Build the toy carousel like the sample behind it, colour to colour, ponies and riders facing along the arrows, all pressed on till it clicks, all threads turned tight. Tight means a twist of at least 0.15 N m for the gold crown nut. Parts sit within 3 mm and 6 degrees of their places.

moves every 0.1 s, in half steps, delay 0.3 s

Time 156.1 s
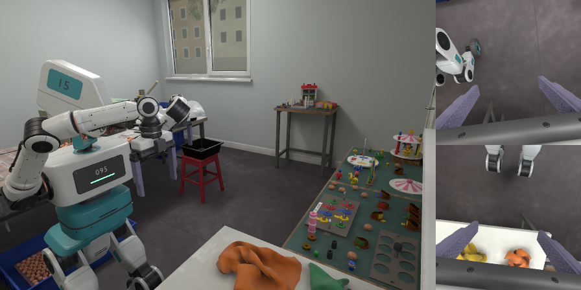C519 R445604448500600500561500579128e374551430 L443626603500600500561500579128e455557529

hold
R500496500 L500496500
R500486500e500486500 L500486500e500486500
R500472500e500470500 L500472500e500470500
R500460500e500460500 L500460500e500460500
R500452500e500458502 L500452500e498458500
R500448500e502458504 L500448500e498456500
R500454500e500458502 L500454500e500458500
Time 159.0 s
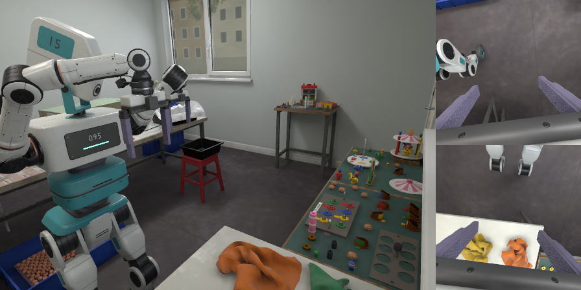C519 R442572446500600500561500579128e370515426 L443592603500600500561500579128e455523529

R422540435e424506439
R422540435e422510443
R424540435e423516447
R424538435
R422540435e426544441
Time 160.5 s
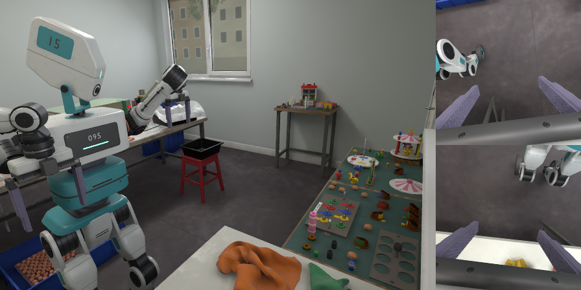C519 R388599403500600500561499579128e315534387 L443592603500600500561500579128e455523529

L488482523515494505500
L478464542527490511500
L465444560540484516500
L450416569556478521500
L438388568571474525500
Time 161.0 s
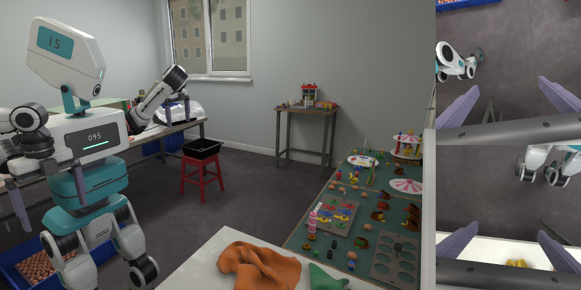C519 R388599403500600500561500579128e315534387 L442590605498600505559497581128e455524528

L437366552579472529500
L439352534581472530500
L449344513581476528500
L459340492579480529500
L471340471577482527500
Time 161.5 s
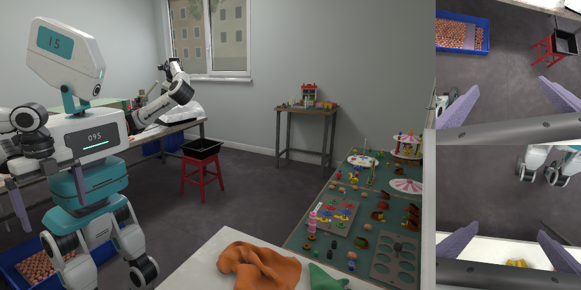C519 R388599403500600500561500579128e315534387 L429565622474580554546461580128e462539518

L482342454573484527500
L490348439571486527500
L497354424567488526500e520590540
L505362409565488524500e517578549
L510372399563488524500e510564543
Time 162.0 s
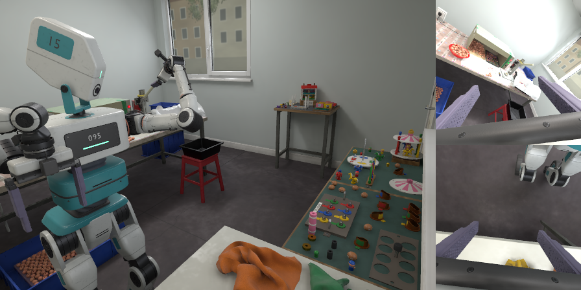C519 R388599403500600500561500579128e315534387 L419522618449517584548424544128e469566514

L516384388561488524500
L521394378561488524500
L524406371558488523500e507540558
L525418365556488521500e511534569
L529430357556486521500
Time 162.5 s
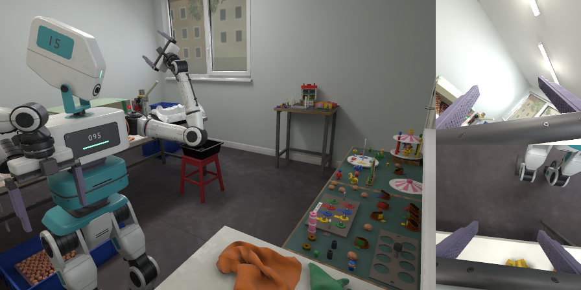C519 R388599403500600500561500579128e315534387 L420485593444456570563422502128e472585524

L530442351556486521500
L532454346556484521500
L529466345556484519500
L531480342556482519500
L531492340556478519500
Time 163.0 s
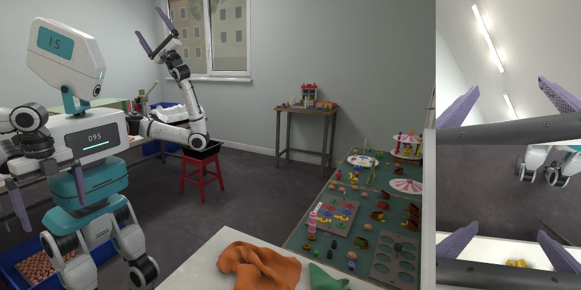C519 R388599403500600500561500579128e315534387 L427464554450418529578443473128e474593539

L531506340560476518500
L529518341564472518500
L528530347568466520500
L527544357572460521500
L528558389577458525500
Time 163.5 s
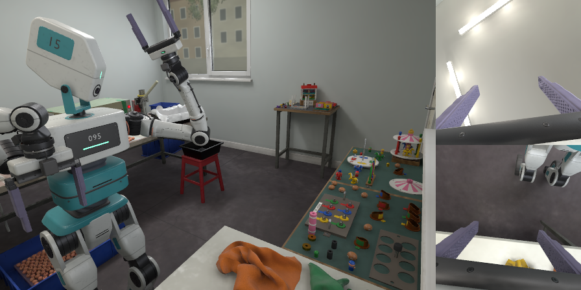C519 R388599403500600500561500579128e315534387 L435460510466410474591475466128e475590552

L531572421577460529500
L537602444579464531500
L538632454581472528500
L537652468579480527500
L536660478573484527500
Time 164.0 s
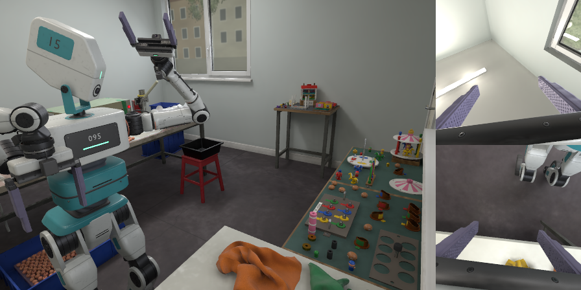C519 R388599403500600500561500579128e315534387 L443473476503445416599511495128e474566571

L537662488567486528500
L538660498561486526500
L537658511559484527500
L534658523559484529500
L531656533559484531500e502498496
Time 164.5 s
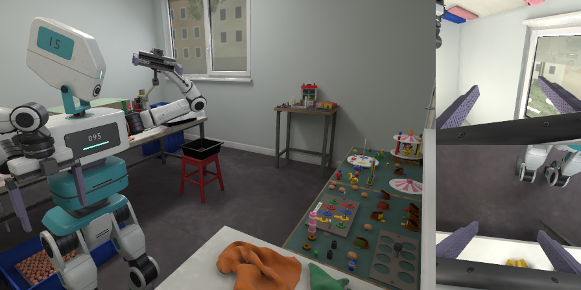C519 R388599403500600500561500579128e315534387 L454514467526515405592527529128e471555574

L526654544561484530500e500494498
L522648558561482532500
L515644569561482532500
L507638578561484532500
L502624582559486531500e505514491
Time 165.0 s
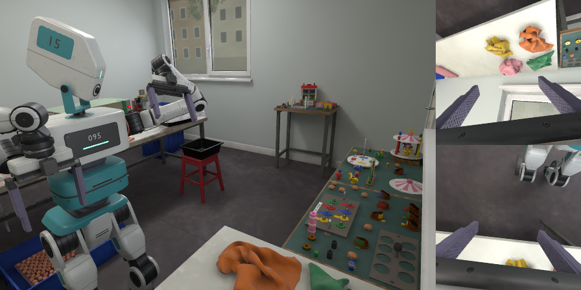C519 R389599403500600500561500579128e315534387 L463557474527569433578525557128e471556573

L497598577553490527500e498496504
L494574565542492524500e496490504
L494548547530494517500e496488502
L497528528519496510500e498494502
L497510514
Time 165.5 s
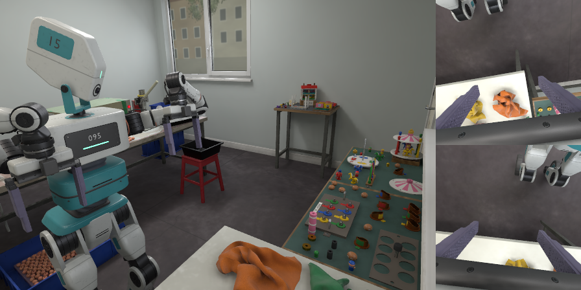C519 R389599403500600500561500579128e315534387 L465592495508598484564507577128e472559572

hold
hold
L500500498
hold
hold
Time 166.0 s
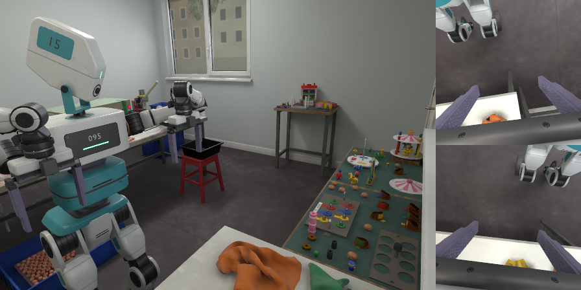C519 R388599403500600500561500579128e315534387 L464599502500600500561500579128e472558572

B500500502
B501500507
B502500514
B502500522
B503500529
R500500502 L500500502500498500500 B504500536
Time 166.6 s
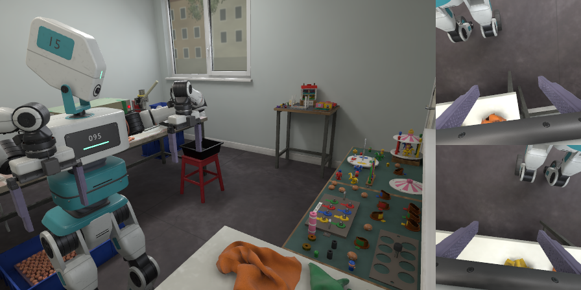C519 R390599403500600500560500580128e316534387 L464599503500600500560500580128e471558573

B505500543
R502500500 B505500550
L500500502 B506501556
B507501561
R502500502 B508500565
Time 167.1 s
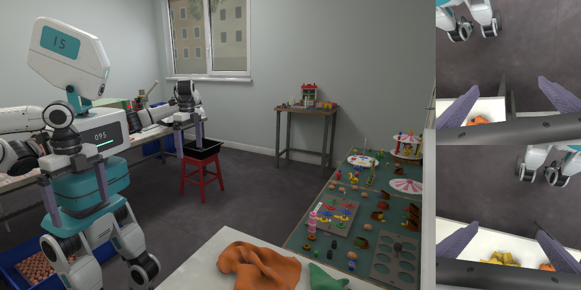C519 R406599408500600500548500587128e333534382 L466599517500600500548500588128e464558586

B508500570
B508501574
L499500502 B508501577
B508501580
B509500582
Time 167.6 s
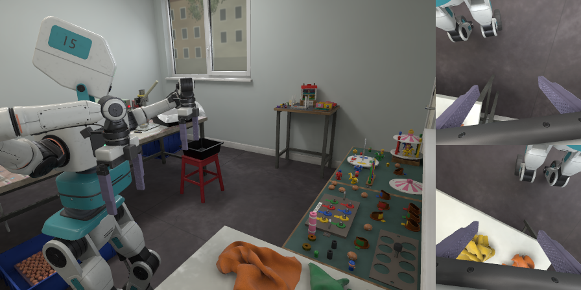C519 R432599422500600500525500597128e367534379 L464599543500600500525500597128e446558608

R500500500 B509500582
B509501583
B509501583
B509501582
B509501580
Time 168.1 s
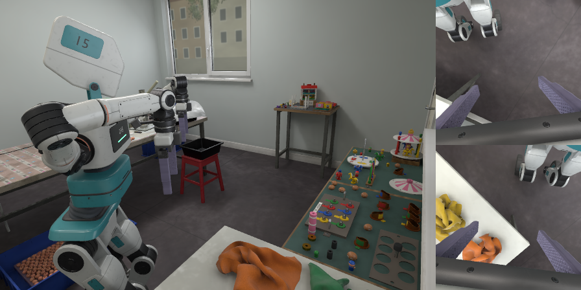C519 R459599448500600500495500600128e409534387 L452599573500600500494500600128e415558629

B509500578
B508500575
B507501571
B507501567
B507500562
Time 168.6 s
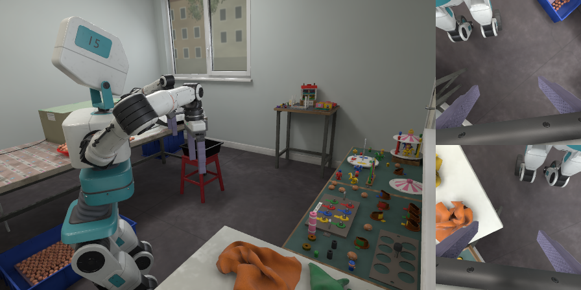C519 R477599481500600500465500594128e448534408 L432599598500600500464501593128e380558641

B507500557
B506500551
B505500545
R499500498 L500500500 B504500538
L502500499 B503500531
